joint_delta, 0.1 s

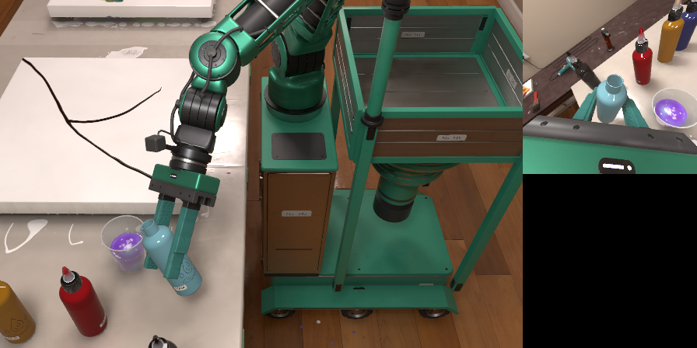R joints 70 -30 119 106 -30 -1 -138, 524 647 128, 24 75 -62, 70 -58 -43, 49. Camera 363 1104 856, -1 -68 -74, -100 0 1

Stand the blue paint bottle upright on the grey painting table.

R489505542488570518429490
